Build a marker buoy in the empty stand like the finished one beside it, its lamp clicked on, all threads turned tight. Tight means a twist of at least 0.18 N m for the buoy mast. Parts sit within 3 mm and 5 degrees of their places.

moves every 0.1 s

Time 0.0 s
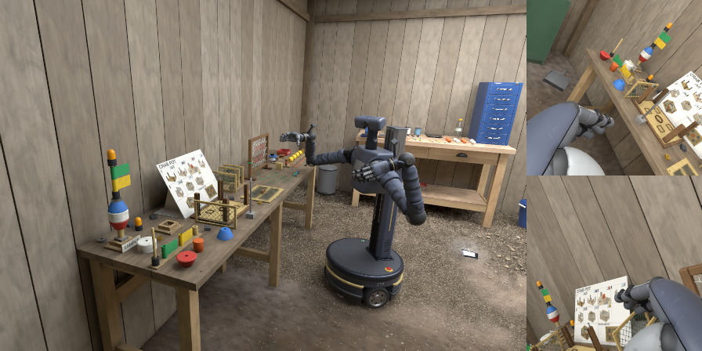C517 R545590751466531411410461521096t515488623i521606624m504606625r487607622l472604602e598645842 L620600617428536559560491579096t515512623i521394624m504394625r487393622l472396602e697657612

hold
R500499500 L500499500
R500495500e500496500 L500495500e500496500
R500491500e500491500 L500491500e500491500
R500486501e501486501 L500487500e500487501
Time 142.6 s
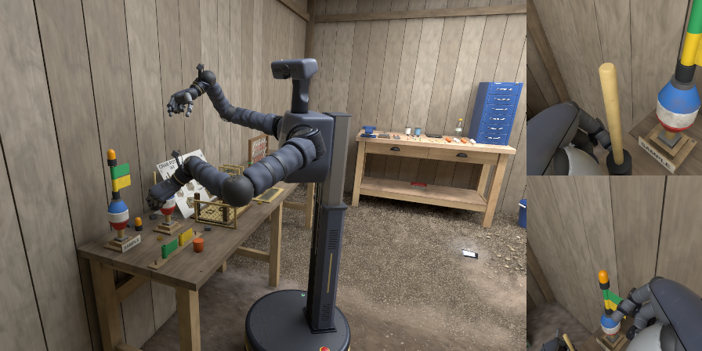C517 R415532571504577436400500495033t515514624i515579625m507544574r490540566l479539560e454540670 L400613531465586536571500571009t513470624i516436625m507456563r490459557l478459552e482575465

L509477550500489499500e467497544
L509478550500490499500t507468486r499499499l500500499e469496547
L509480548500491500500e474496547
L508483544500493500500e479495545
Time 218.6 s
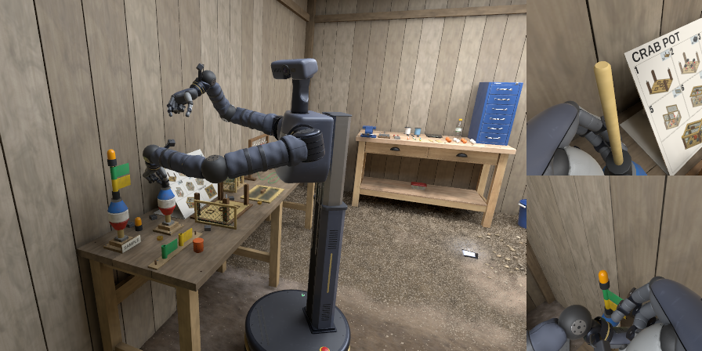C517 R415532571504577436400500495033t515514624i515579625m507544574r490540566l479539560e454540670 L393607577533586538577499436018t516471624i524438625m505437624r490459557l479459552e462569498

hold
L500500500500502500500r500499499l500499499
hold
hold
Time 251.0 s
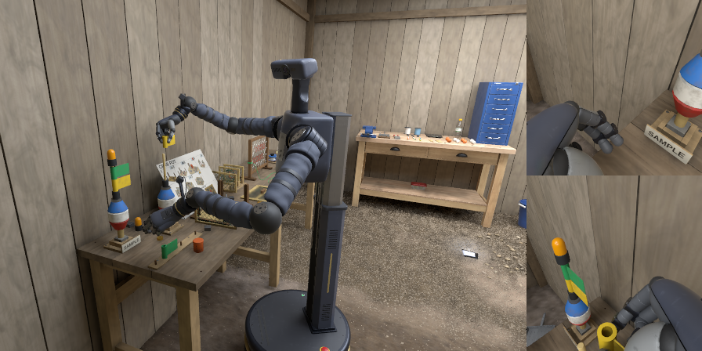C517 R392564589511580441401502485006t515531624i516559625m507545563r490542556l478541551e459557679 L402633516461577551579499561040t515481625i523425626m506425625r490460566l479461559e504593457

R500505494
R501502498
hold
hold
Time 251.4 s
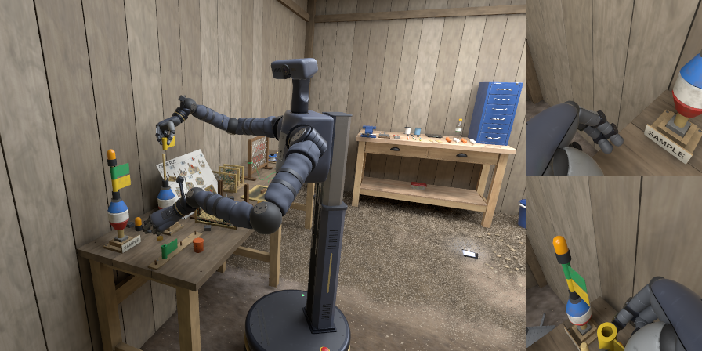C517 R392565588510580441401502485006t515531624i516559625m507545563r490542556l478541551e459558678 L402632517461577551579499561040t515481625i523425626m506425625r490460566l479461559e504593457

R501501494500502500500e498496498
R502502488500503500500
R502503484501504500500
R502503484501506500500
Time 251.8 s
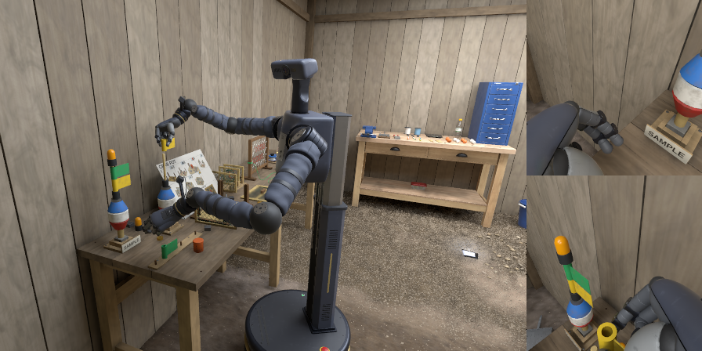C517 R393566583508580441400502490006t515531624i516559625m507545563r490542556l478541551e457557676 L402632516461577551579499561040t515481625i523425626m506425625r490460566l479461559e504593457

R502503487501505500500
R501502491
R500501495500501500500
R500501497500501500500
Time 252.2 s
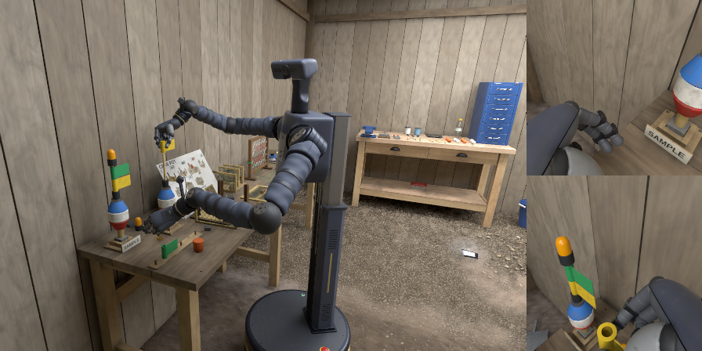C517 R393567579505581441400502494006t515531624i516559625m507545563r490542556l478541551e455557674 L402632516461577551579499561040t515481625i523425626m506425625r490460566l479461559e504593457

R501501498
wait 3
R500500500
R500501499
R500502499
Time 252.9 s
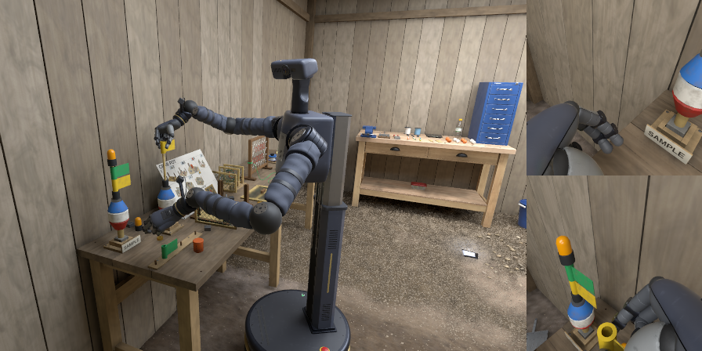C517 R393567579505581441400502495006t515531624i516559625m507545563r490542556l478541551e455557673 L402632516461577551579499561040t515481625i523425626m506425625r490460566l479461559e504593457

R500503500
R500504501t504521493i503481493r500501499
R500504501
R500504500
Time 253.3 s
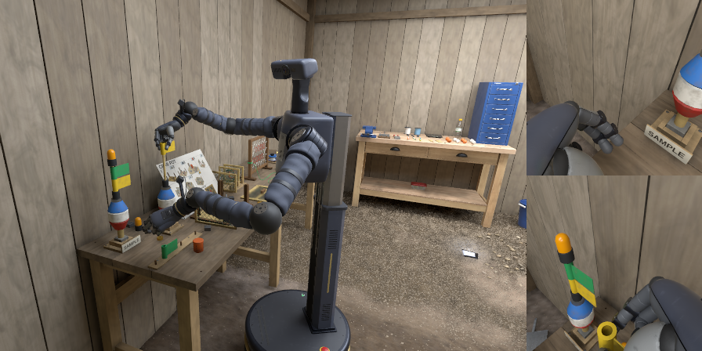C517 R393569579505581441400502495005t516532624i516560626m507545563r490543556l478541551e455558673 L402632516461577551579499561040t515481625i523425626m506425625r490460566l479461559e504593457

R501504500
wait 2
R500500500
hold
R500501500
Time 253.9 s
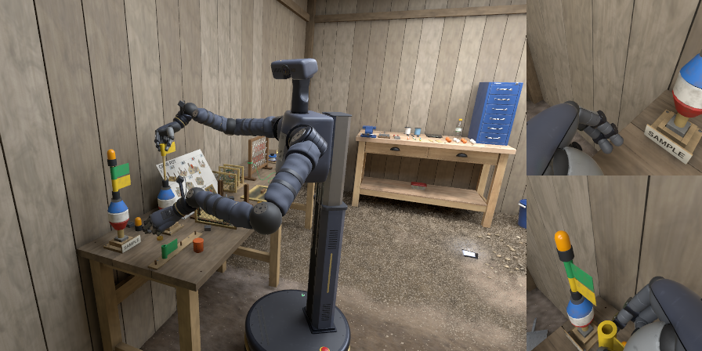C517 R393570579505581441400502495005t517532624i515560626m507545563r490543556l478541551e456558674 L402632516461577551579499561040t515481625i523425626m506425625r490460566l479461559e504593457

R500508500
R501517500500500501500t502519493i504479492
R501526500
R500531500500500502500
